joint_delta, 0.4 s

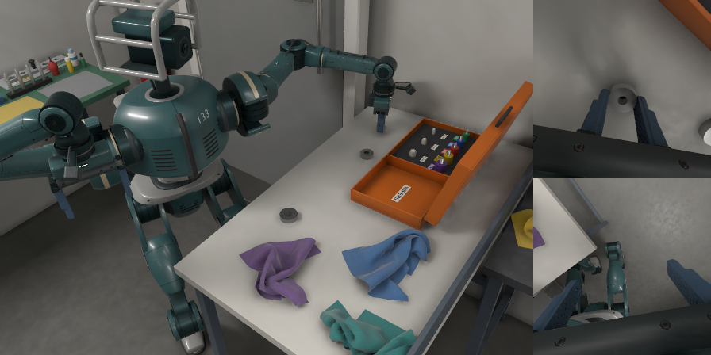R joints 140 59 -96 117 -49 109 -116, 299 -239 291, 0 0 -100, 0 -100 0, 110. L joints 88 131 -93 93 91 -85 6, 83 675 25, 0 0 -100, 70 -71 0, 32. Torso joints 256. Base. Camera 1107 -211 879, -72 31 -62, 46 88 -9

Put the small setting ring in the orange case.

R500500500500500500500500 L457488617480531416498490 B500500500
